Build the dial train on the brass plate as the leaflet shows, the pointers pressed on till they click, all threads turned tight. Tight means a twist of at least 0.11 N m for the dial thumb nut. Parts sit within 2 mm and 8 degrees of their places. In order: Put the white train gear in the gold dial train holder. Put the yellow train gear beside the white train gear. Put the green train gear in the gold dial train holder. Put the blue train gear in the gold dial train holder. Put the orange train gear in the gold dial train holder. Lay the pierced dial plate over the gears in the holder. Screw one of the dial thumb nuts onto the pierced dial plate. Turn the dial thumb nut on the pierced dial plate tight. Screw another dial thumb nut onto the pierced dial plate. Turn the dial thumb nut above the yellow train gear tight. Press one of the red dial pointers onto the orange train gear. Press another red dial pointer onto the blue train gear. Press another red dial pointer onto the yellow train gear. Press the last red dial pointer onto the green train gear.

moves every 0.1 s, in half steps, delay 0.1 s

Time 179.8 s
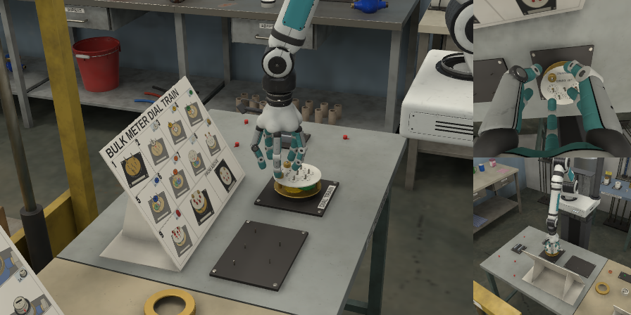C528 R522689595500600500599500514114t500432653i583473649m537551653r463551653l419474649e567535588

Rt500478494i524492486r484521494
Ri511496491l489496492
Ri505498495l492497493
Rt500502500i507498493m499500500r500500499
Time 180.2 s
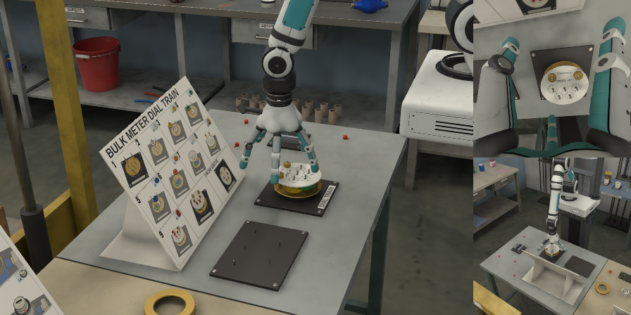C528 R522689595500600500599500514158t500410647i605466636m553572647r447572647l390464632e567535588

R501492506t500510500m497496500r503497500
R498486512500496500500t500512500m495493500r505494500
R492484528500490500500t500510499m494492500r506493500
R487486545500484500500t500507499m494492499r506492499
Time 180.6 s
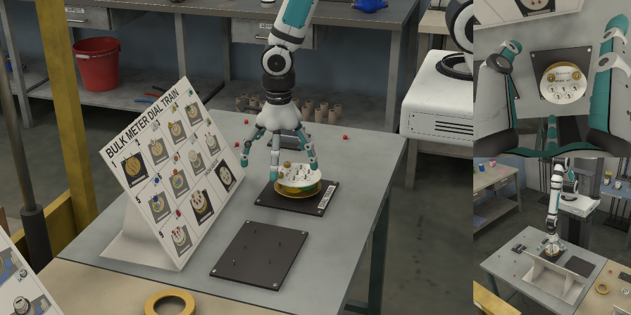C528 R522687597501600500599499516148t500421647i608465634m548567647r451568647l387463629e568534589

R480490564500474500500t500505500m494492500r506492500
R476494577500464500500t500505500m494491500r506491500
R471498588500454502500t500505500m494491500r506491500
R470500592500446502500t500506500m493491500r506491500
